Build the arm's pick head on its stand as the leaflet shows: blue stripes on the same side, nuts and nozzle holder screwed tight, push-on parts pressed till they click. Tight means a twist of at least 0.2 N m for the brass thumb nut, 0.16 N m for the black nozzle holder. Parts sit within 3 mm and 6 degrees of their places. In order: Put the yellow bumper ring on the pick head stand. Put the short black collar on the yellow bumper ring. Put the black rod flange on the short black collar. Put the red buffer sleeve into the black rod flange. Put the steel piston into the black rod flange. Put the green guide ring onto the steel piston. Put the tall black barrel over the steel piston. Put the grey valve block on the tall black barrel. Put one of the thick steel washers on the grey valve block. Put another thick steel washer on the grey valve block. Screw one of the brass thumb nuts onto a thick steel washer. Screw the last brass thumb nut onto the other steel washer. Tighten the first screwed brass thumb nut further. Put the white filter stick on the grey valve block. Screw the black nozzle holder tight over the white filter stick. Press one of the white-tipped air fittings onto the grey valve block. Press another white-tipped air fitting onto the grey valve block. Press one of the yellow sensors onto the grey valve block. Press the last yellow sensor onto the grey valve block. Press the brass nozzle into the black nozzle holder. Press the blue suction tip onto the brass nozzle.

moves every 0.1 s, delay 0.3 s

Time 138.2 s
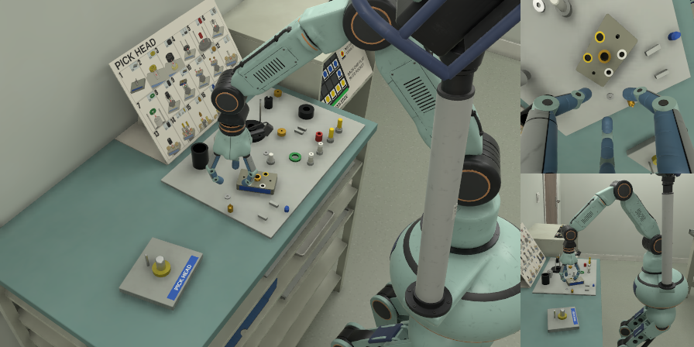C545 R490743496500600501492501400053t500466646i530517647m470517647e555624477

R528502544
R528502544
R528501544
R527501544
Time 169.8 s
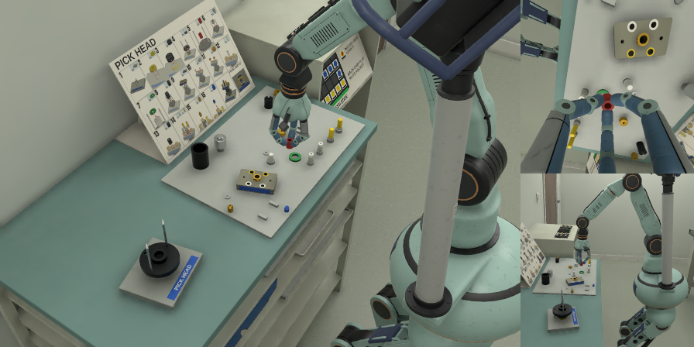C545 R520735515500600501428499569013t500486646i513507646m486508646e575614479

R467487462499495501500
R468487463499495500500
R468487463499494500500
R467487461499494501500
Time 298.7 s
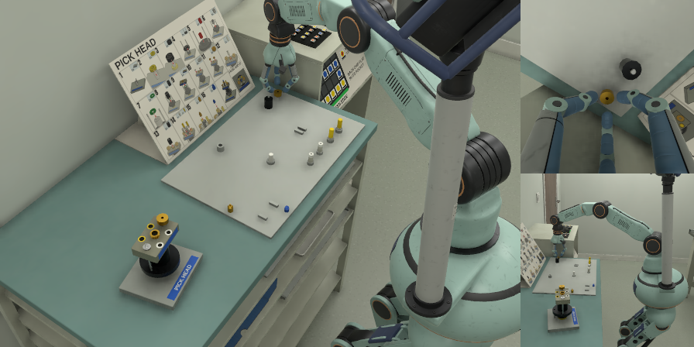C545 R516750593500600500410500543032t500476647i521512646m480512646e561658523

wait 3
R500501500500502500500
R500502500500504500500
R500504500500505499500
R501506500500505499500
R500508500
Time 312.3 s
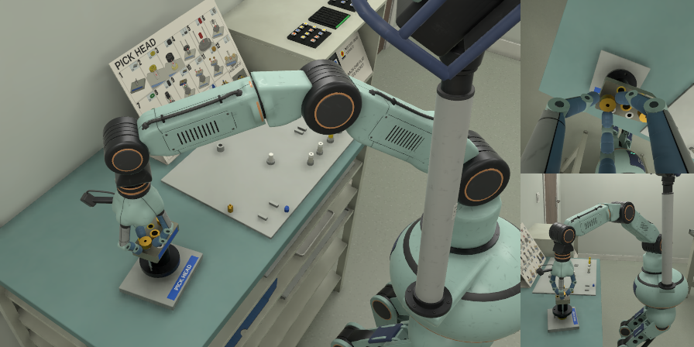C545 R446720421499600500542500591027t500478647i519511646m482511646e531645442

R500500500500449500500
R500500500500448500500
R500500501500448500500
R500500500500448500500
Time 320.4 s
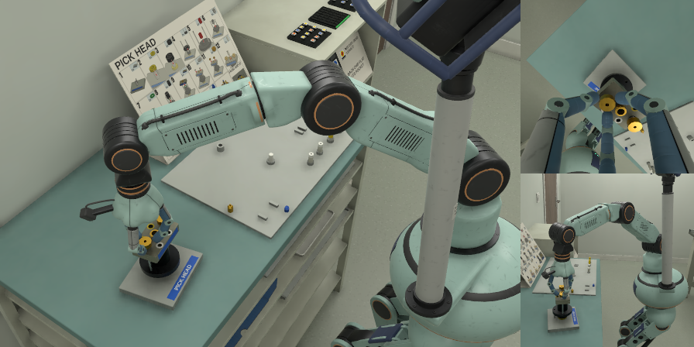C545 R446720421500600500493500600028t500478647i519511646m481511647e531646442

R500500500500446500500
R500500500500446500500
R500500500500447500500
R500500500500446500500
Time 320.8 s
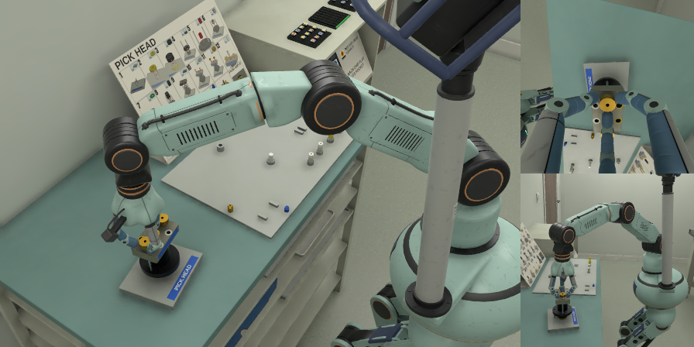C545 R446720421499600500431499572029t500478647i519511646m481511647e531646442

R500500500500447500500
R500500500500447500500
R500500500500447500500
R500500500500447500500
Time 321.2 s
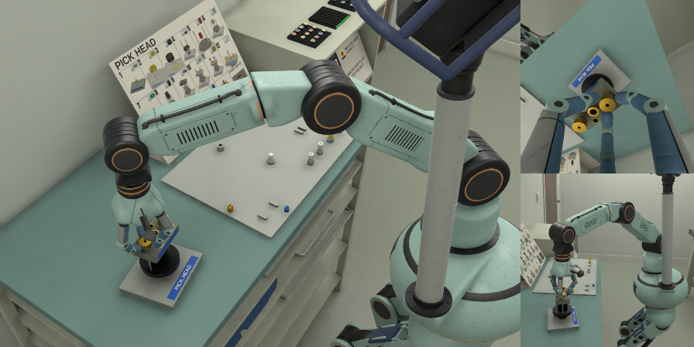C545 R446720421499600500400499500029t500478647i519511646m481511647e531646442

R500500500500447500500
R500500500501448500500
R500500500501448500500
R500500500500446500500
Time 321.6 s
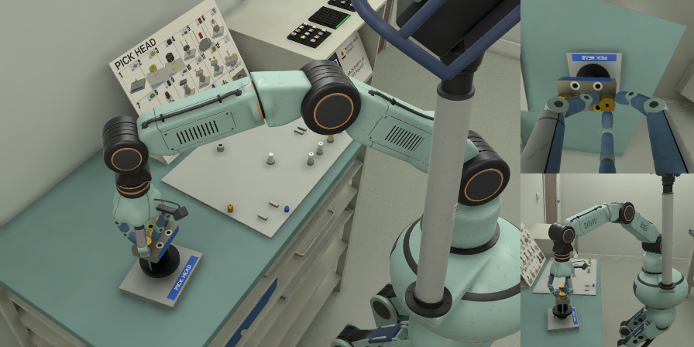C545 R446720421500600499438500421029t500478647i519511646m481511647e530646442

R500500500500447500500
R500500500500448500500
R500500500500448500500
R500500500500447500500
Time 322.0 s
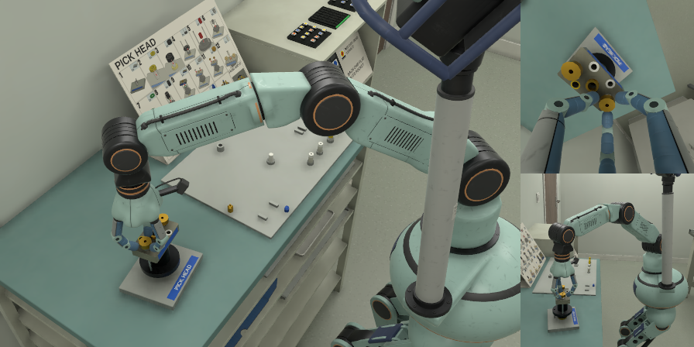C545 R446720421500600500504500400029t500478647i519511646m481511647e530646442

R500500500500448500500
R500500500500447500500
R500500500500450501500
R500500500500469501500
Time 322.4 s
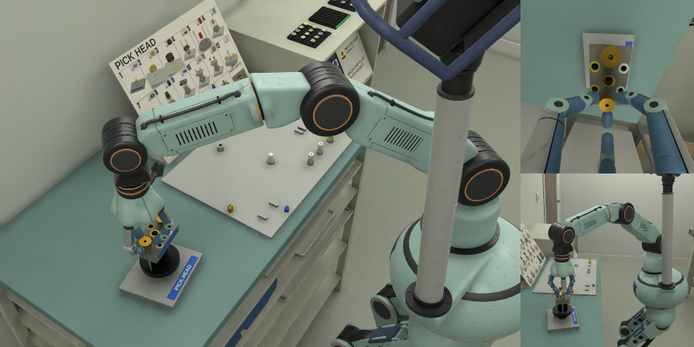C545 R446720421500600500580500440029t500478647i519511646m481511647e530647442

R500500500500489500500
hold
hold
Rt500505500i497498500m504497500
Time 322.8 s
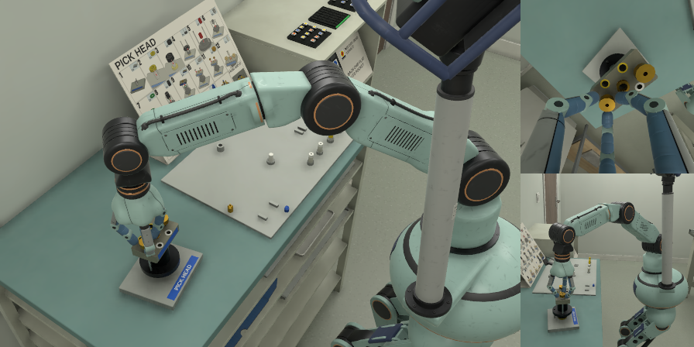C545 R446720421500600500600500493029t500478647i519511646m481511647e530646442

hold
Rt500505500i497498500m504497500
Rt500501500i496498500m504498500
Rt500502499i498499499m503498498
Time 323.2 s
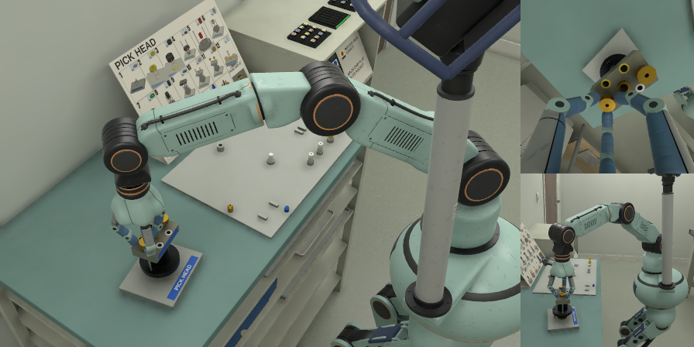C545 R446721421500600500600500494023t500481647i517510646m483510647e530646442

Rt500506497i494496497m507496496
Rt500509496i490494495m511494494
Rt500509496i490494495
R500500500500504500500
R500500500500523500500m511493494
R500500500500544500500
R500500500500554500500m510493495
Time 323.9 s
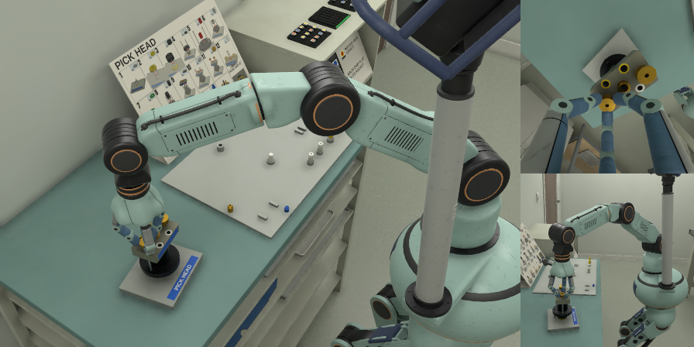C545 R446721421500600500600500493019t500483646i516509646m485509646e530646442

R500500500500555500500
R500500500500555500500
R500500500500555500500
R500500500500554500500
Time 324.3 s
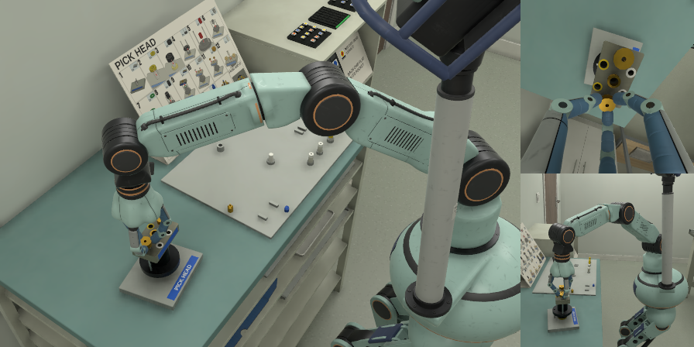C545 R446721421500600500575500434019t500483646i516509646m486509646e530646442

R500500500500555500500
R500500500500555500500i489495495m509492495
R500500500499554500500
R500500500499555500500
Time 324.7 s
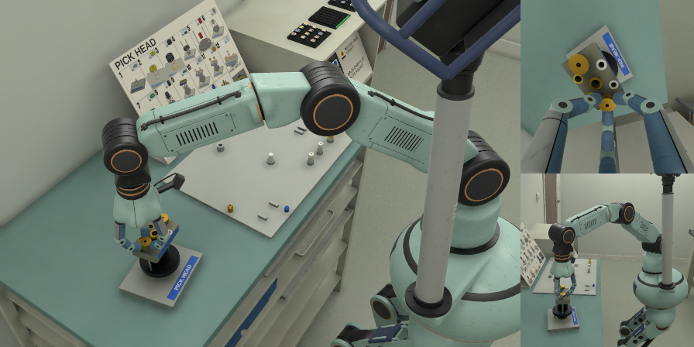C545 R446721421500600500492500400019t500483646i516509646m486509646e530646442

R500500500500555500500
R500500500500555500500
R500500500500555500500
R500500500499556500500
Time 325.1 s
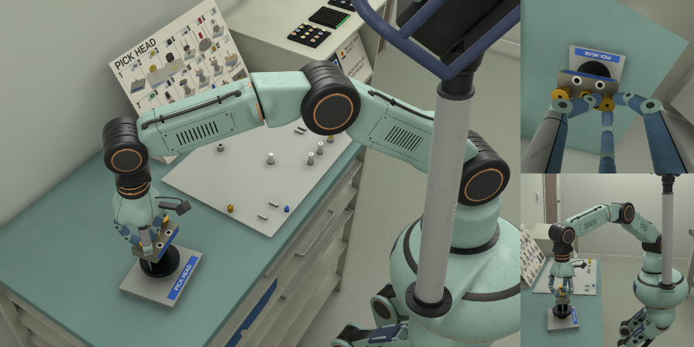C545 R446721421500600500428500430019t500483646i516509646m485509646e530646442

R500500500499555500500
R501500500500554500500
R501500500500554500500
R500500500500555500500
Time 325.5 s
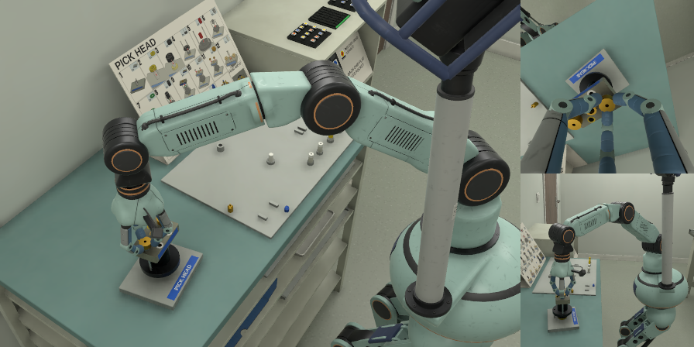C545 R446721421499600500400499506019t500483646i515509646m485509646e531646442

R500500500500555500500
R500500500500555500500
R500500500500554500500
R500500500500554500500
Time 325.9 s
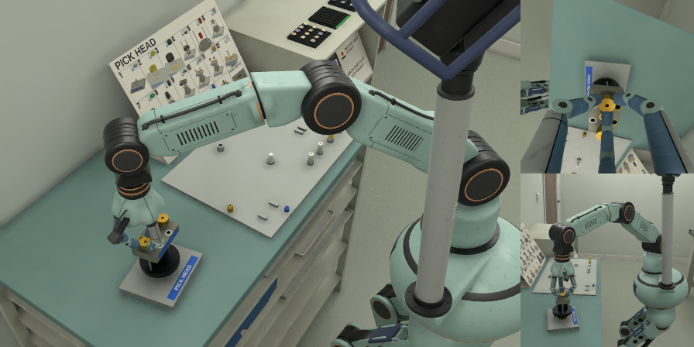C545 R446721421499600500437499578019t500483646i515509646m485509646e531646442

R500500500500555500500
R500500500500554500500
R500500500500555500500
R500500500500555500500
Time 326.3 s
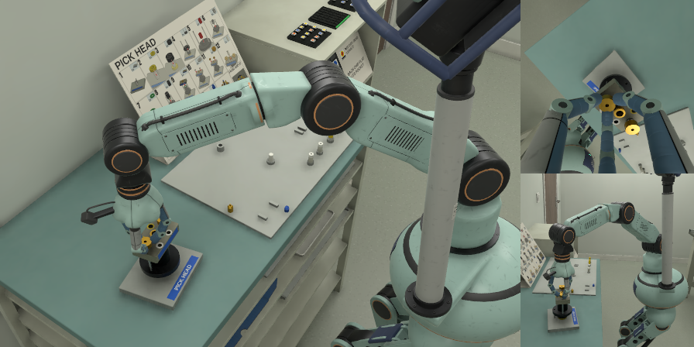C545 R446721421500600501514500599019t500483646i515509646m485509646e531646442

R500500500500551500500
R500500500500533500500
R500500500500511500500
hold
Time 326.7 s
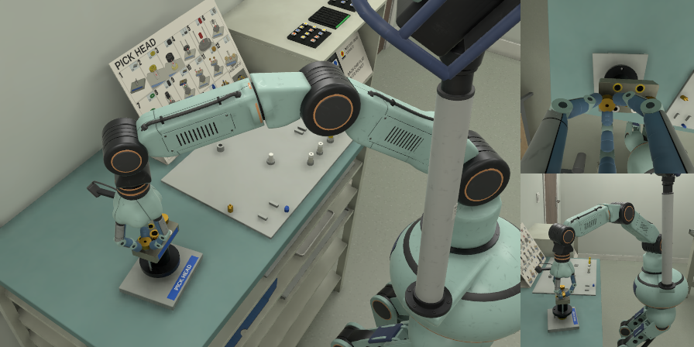C545 R446721421500600501582500557019t500483646i515509646m485509646e530646442

hold
R500500500500499500500t500504498i495497497m505496497
R500500500500497500500t500501500i499500500m501500500
R500499500500489500500t500498500i502501500m498501500
R500499500500479500500t500496500i503502500m497502500
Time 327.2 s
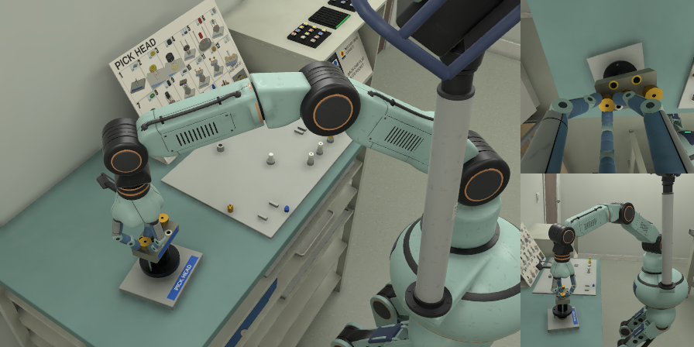C545 R446721421500600500591500541019t500483646i515509646m485509646e530646442

R500500500500465500500
R500500500500453500500
R500500500500447500500m498501500
R500500500500448501500
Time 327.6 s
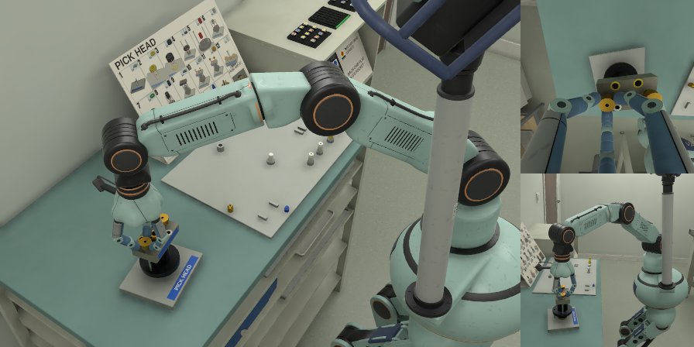C545 R446721421500600500583500556024t500480647i517510646m483510647e530646442

R500500500500447501500
R500500500500446500500
R500500500500447499500
R500500500500448500500
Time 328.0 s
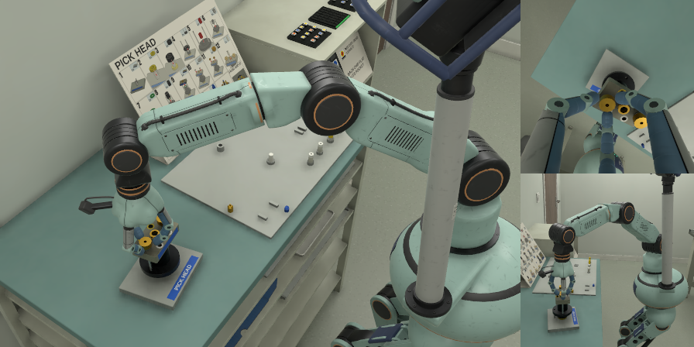C545 R446721421499600500524500597028t500478647i519511646m481511647e531646442

R500500500500448500500
R500500500500448500500
R500500500500446500500
R500500500500447500500
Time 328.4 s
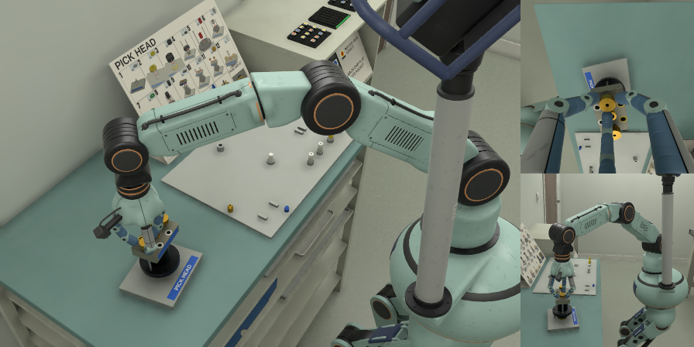C545 R446721421499600500439499579029t500478647i519511646m480511647e531646442

R500500500500446500500
R500500500500447500500
R500500500500448500500
R500500500500447500500
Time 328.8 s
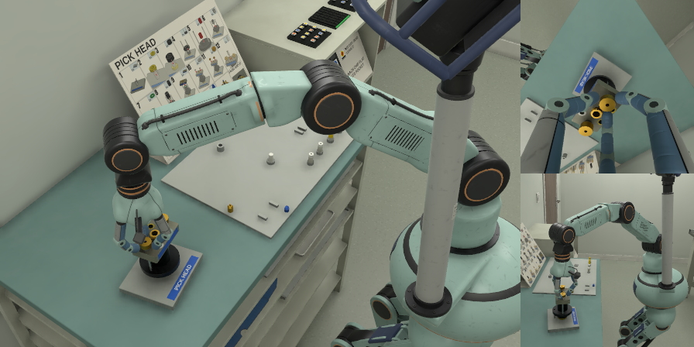C545 R446721421499600500401500510029t500478647i519511646m480511647e531646442

R500500500500447500500
R500500500501447500500
R500500500501448500500
R500500500500447500500
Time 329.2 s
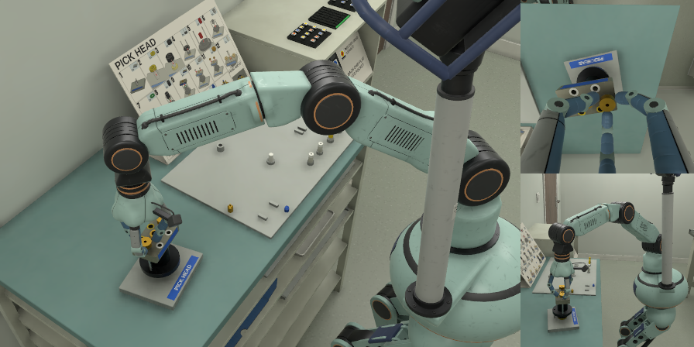C545 R446721421500600499424500435029t500478647i519511646m480511647e530646442

R500500500500447500500
R500500500500448500500
R500500500500448500500
R500500500500446500500
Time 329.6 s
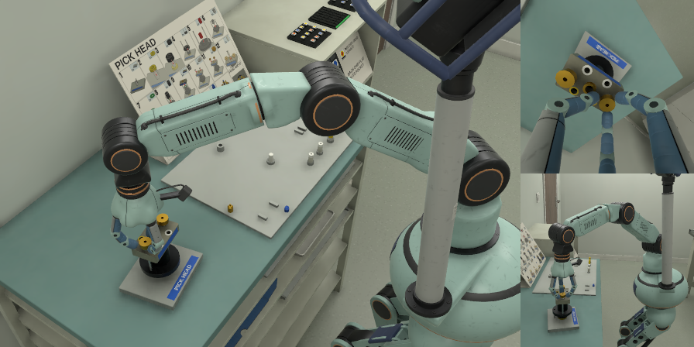C545 R446721421500600500483500401029t500478647i519511646m480511647e530646442

R500500500500446500500
R500500500500448500500
R500500500500447500500
R500500500500450501500
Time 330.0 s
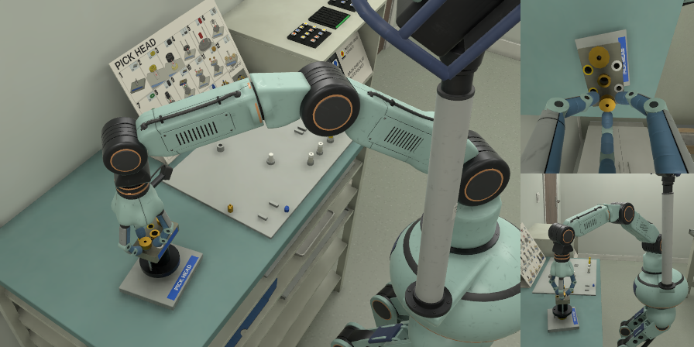C545 R446721421500600500559500419029t500478647i519511646m480511647e530647442

R500501500500469501500
R500500500500489500500
hold
hold
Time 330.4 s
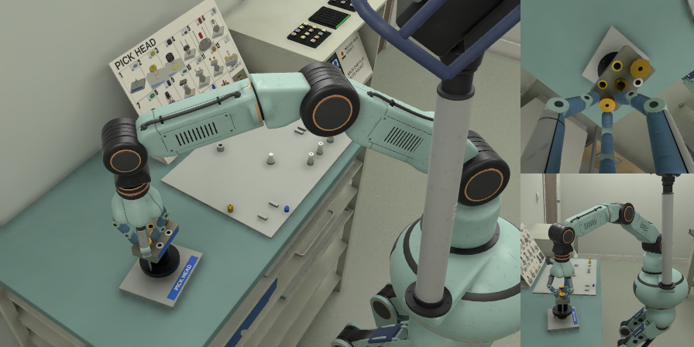C545 R446721421500600500599500489029t500478647i519511646m480511647e531646442

Rt500505500i497498500m504498500
hold
Rt500505500i497498500m504497500
Rt500499500i496498500m504497500
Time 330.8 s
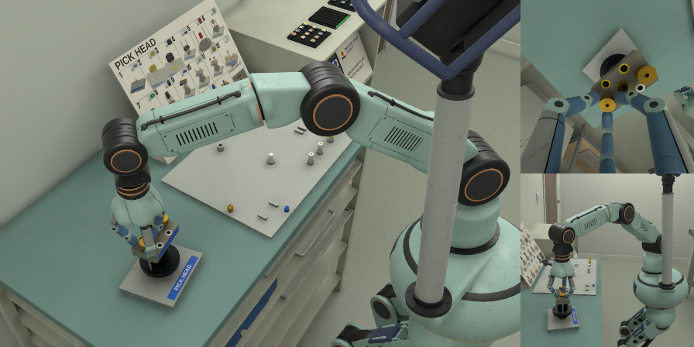C545 R446721421500600500600500493028t500478647i519511646m480511647e530646442

Rt500503499i498499499m503498499
Rt500507497i495497497m507497496
Rt500510496i491495495m510495494
Rt500510496i490494495m510494494
R501500500500504500500t500509496
R501500500500523500500
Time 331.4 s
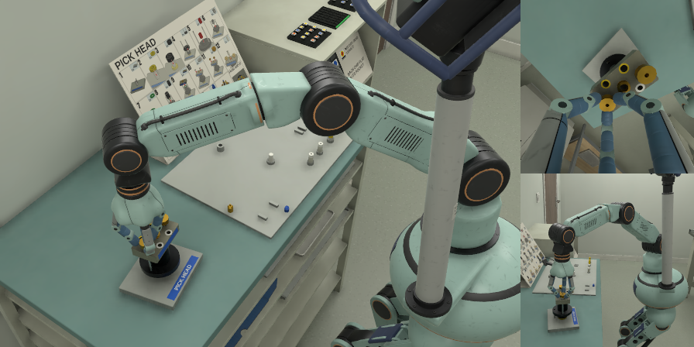C545 R446721421500600500600500493020t500482647i516509646m485509646e530646442

R500500500500543500500
R500500500500553500500
R500500500500554500500
R500500500500555500500
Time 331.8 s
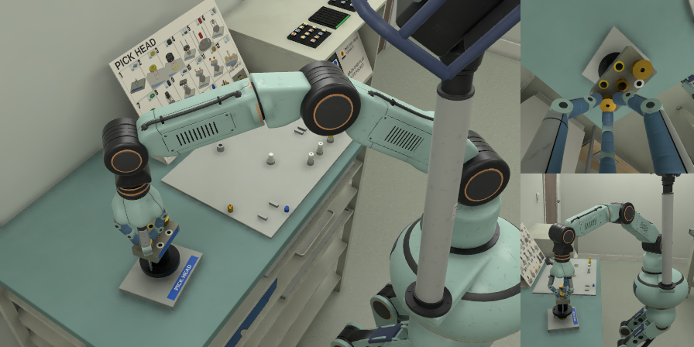C545 R446721421500600500592500460019t500483646i516508646m485510646e530646442

R500500500500555500500
R500500500500555500500
R500500500500555500500
R500500500499554500500i489496495m508492495
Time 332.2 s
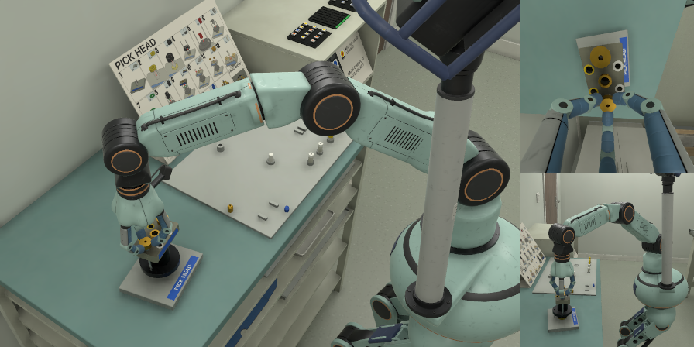C545 R446721421500600501533501406019t500483646i516508646m485510646e530646442

R500500500499554500500
R500500500500555500500
R500500499500556500500
R500500499500555500500
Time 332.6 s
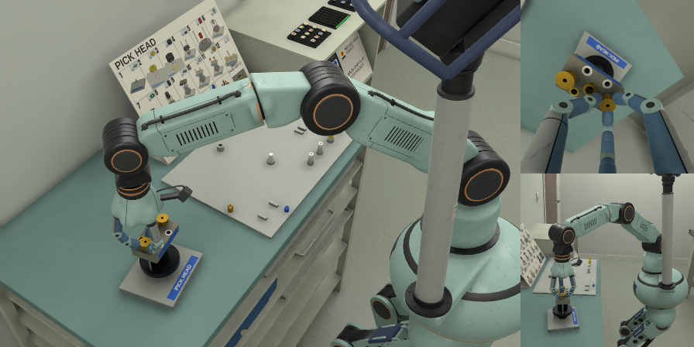C545 R446721421500600500454500411019t500483646i516509646m485509646e530646442

R500500500499555500500
R500500500499554500500
R500500500500555500500
R500500500500554500500
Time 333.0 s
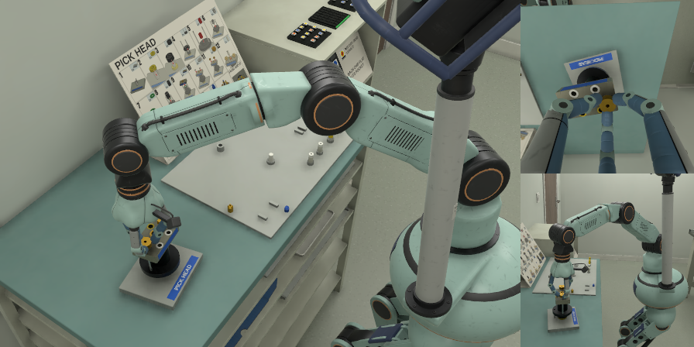C545 R446721421500600500406500465019t500483646i515509646m485509646e530646442

R500500500500555500500
R500500501500556500500
R500500500500555500500
R500500500500555500500
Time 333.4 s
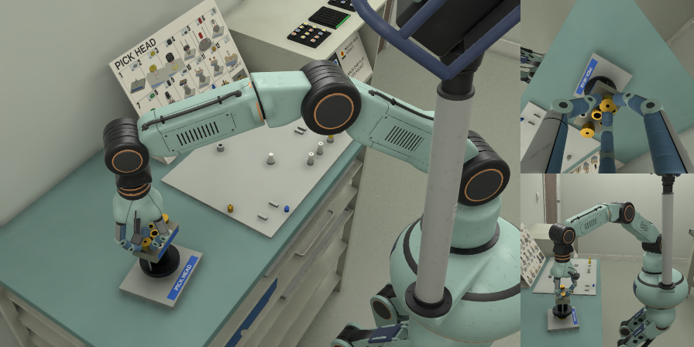C545 R446721421500600500411500545019t500483646i515509646m485509646e531646442

R500500501500554500500
R500500501500555500500
R500500500500554500500
R500500500500554500500
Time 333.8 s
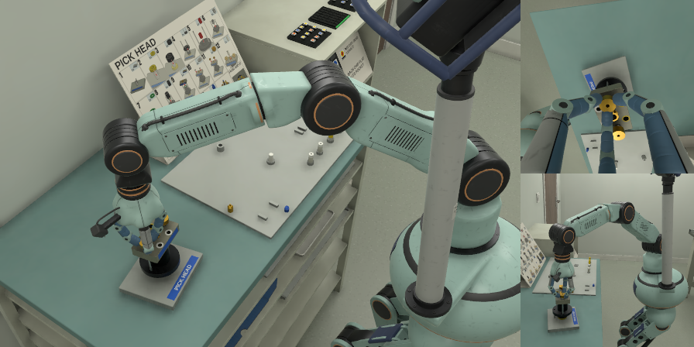C545 R446721421500600500483500599019t500483646i515509646m485509646e531646442

R500500500500555500500
R500500500500556500500
R500500500500551500500
R500500500500531500500
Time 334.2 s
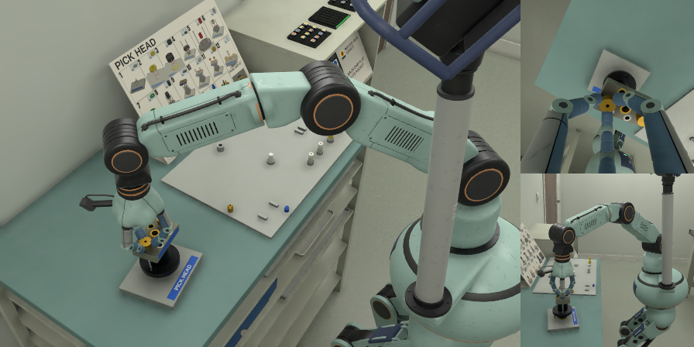C545 R446721421500600500561500579019t500483646i515509646m485509646e530646442

R501500500500511500500
hold
hold
R500500500500499500500t500505497i494497497m506496497
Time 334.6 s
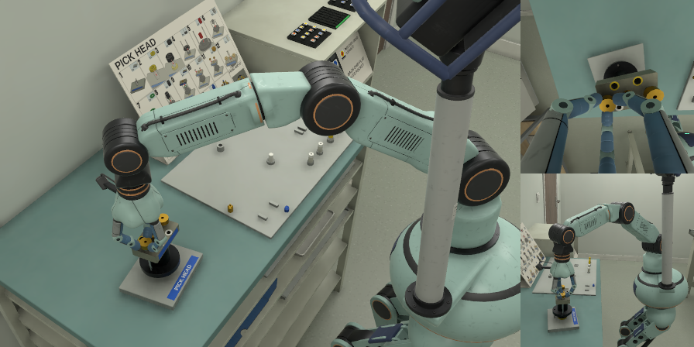C545 R446721421500600500591500541019t500483646i515509646m485509646e531646442

R500500500500497500500t500502499i498499499m502498499
R500499500500489500500t500499500i501501500m499501500
R500499500500479500500t500497500i503502500m497502500
R500499500500465500500
